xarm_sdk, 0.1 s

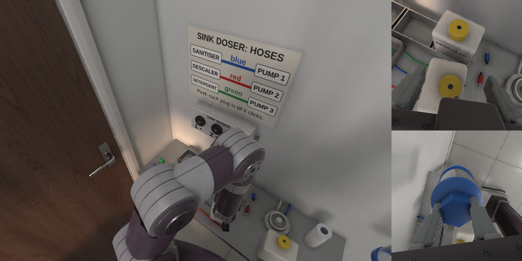R 433 -435 346, 1 0 -100, -93 -36 -1, 41. L 421 101 187, 66 9 -75, 14 -99 0, 94. Base. Camera 14 38 936, 62 35 -70, 49 -87 0
right.set_servo_cartesian([433.3, -435.2, 345.9, -179.5, -0.4, -68.8])
right.set_gripper_position(368)
left.set_servo_cartesian([420.7, 100.8, 186.5, 179.9, -41.8, 8.2])
left.set_gripper_position(846)
base.move(0.0, 0.0, 0.0)

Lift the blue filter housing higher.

right.set_servo_cartesian([433.2, -435.1, 346.6, -179.5, -0.4, -68.8])
right.set_gripper_position(10)
left.set_servo_cartesian([423.7, 45.3, 189.8, 179.1, -41.4, 4.7])
base.move(0.1, 0.1, 0.0)
